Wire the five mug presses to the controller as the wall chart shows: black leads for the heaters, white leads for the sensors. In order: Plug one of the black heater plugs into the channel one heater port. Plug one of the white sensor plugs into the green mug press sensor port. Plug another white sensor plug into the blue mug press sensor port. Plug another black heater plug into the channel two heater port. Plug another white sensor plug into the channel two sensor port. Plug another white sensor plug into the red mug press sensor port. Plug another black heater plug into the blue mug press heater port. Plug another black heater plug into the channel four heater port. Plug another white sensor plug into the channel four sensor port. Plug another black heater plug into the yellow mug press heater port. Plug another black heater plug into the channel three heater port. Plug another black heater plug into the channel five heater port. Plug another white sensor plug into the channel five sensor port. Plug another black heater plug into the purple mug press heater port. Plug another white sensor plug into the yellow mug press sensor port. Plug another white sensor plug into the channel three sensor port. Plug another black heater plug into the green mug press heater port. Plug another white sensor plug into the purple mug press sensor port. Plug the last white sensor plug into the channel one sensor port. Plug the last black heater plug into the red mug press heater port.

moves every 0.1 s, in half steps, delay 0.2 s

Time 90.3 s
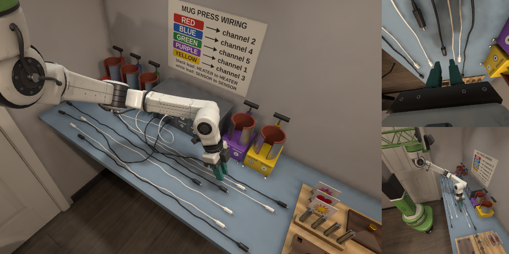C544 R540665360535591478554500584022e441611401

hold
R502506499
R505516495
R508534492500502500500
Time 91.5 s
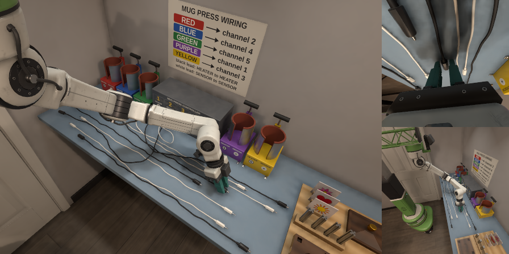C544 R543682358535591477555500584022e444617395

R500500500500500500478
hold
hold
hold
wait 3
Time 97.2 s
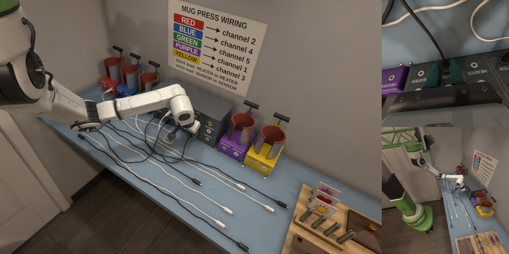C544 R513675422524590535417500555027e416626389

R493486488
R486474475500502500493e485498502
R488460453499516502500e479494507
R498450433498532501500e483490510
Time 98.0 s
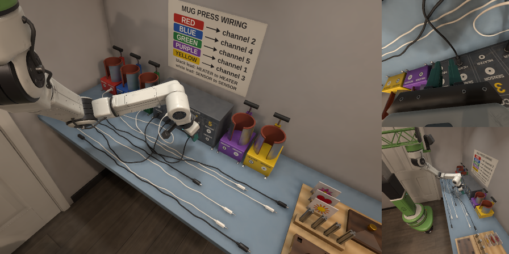C544 R517664404532591525439500579020e416622393

R563490439499566502500
R563492439499566502500
R561492438499566504500e563464526
R561492438499564504500e571462522
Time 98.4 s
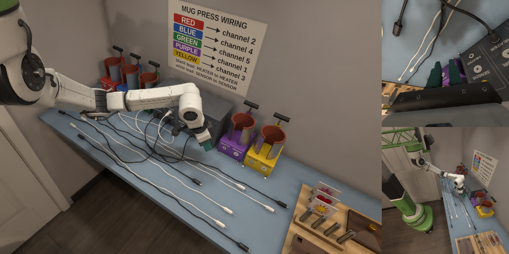C544 R531662390537592507483499599020e427617399

R564490437499564502500e577464513
R565490433499564502500
R568490430499560502500
R567494432501550502500
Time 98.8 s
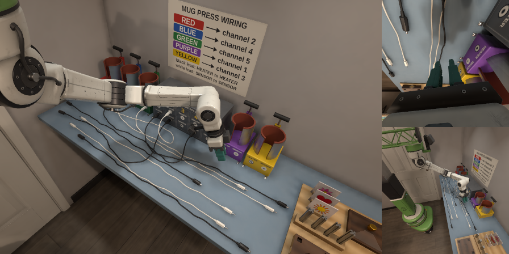C544 R544660377534594489531500595020e444609402

R555504445502534501500
R542516460500518500500
R528526473
R519528483
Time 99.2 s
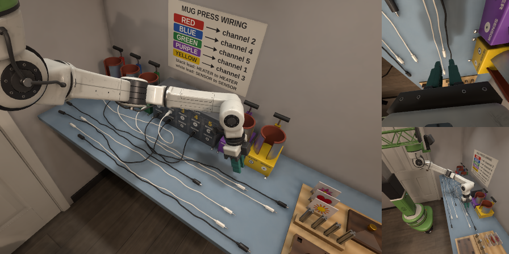C544 R557661365528594481555500583020e460605398

R510518493
hold
hold
hold
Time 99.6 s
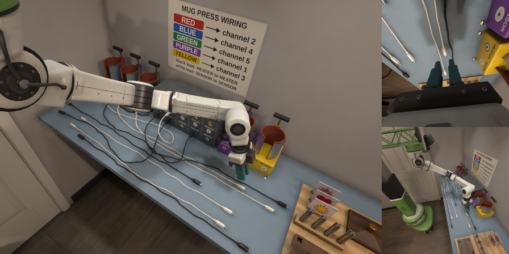C544 R559665362528594481555500583020e463606395

hold
R505512495500500500497
R513526491
R521542485e522504479
R526552482
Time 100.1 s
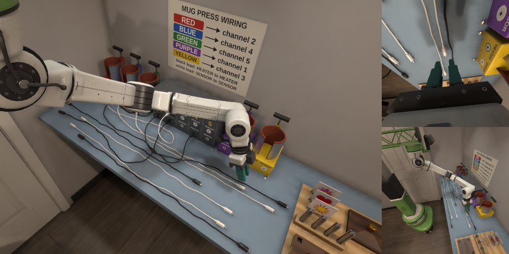C544 R561668362528594481555500583020e464607393

R521550485
R510538493501498498500
R502530499
R498528501
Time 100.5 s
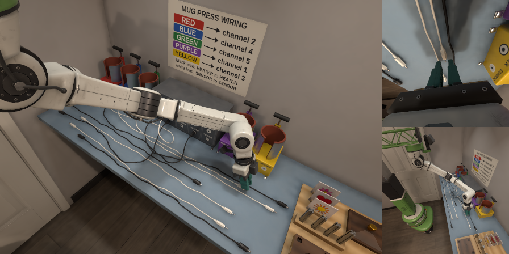C544 R565678359528594481555500584017e469608388

R490518506
R484508512
R479504515
R481504515
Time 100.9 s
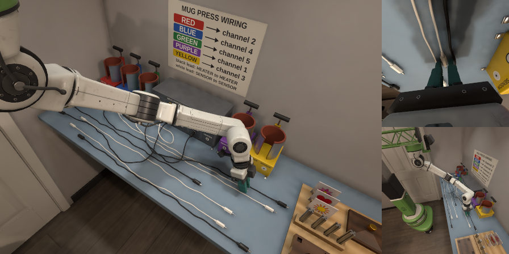C544 R564682360529594481555500584017e467610388

R487504511
hold
hold
R498504501501500502483
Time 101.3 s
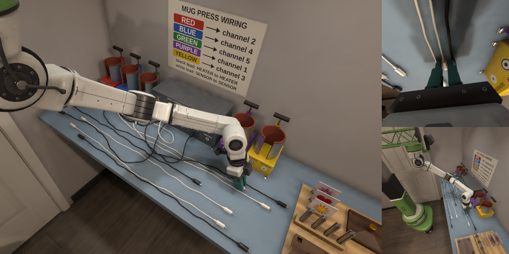C544 R561682361529594481555500584017e464611389

hold
hold
hold
hold
hold
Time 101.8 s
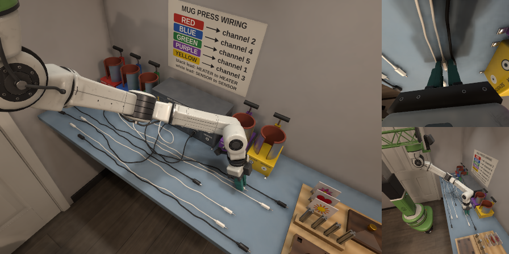C544 R561682361529594481554500584017e465611389

hold
hold
hold
hold
R495486505
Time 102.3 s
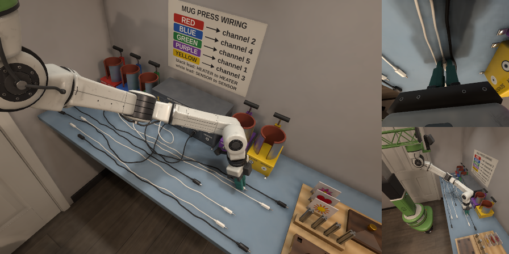C544 R561682362529594481555500584011e464611389

R487468511500498500500
R476446520500488500500e467488534
R462436531500474500500e453488543
R447442547500458500500
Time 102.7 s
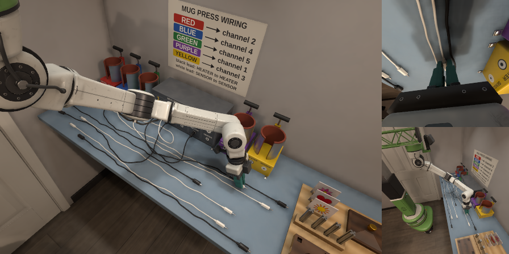C544 R559678363529594482553500585011e461610393

R436456559499446502500
R435474561499442502500
R438486559500440500500
R440490558500440500500
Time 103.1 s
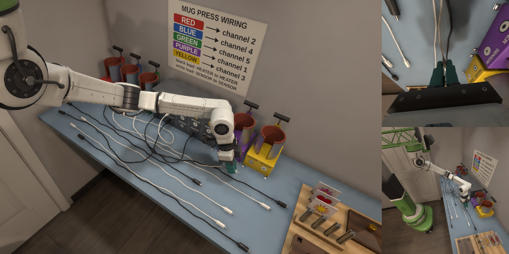C544 R547667374534594492523500597011e445612399

R440488558499440502500e442516500
R441488556499438502500e449514498
R439488555500438500500e452516493
R437486555502440501500
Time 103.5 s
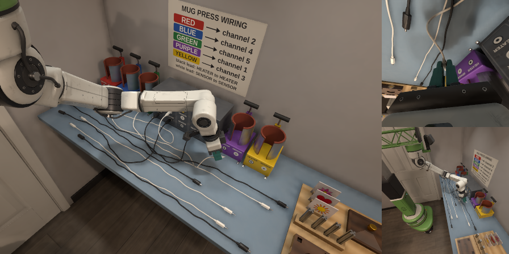C544 R534664386534594507479500598011e432616399

R434482558499440502500
R428480563499440502500
R426482564500444500500
R433486562502454501500e456506494
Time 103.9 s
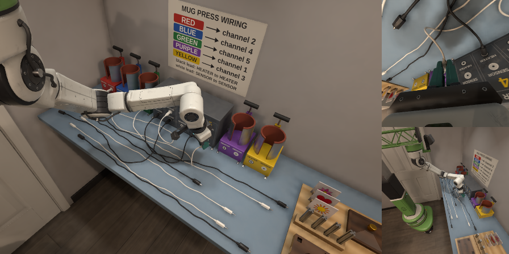C544 R520661398527594521438501578011e422620396

R445492555499468502500e466500501
R472506546499482502500e483498501
R500518537e501498502
R515518529
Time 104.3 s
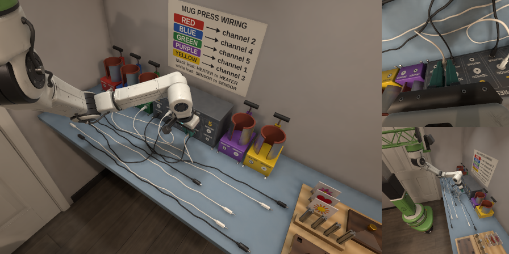C544 R507659411520594528418500557011e414621395

R514508523
R511500513
hold
hold
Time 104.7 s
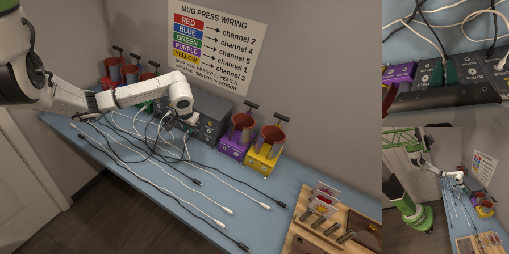C544 R510662417519594528417500555011e417620396

hold
hold
R501500504
R504500509
R507500512
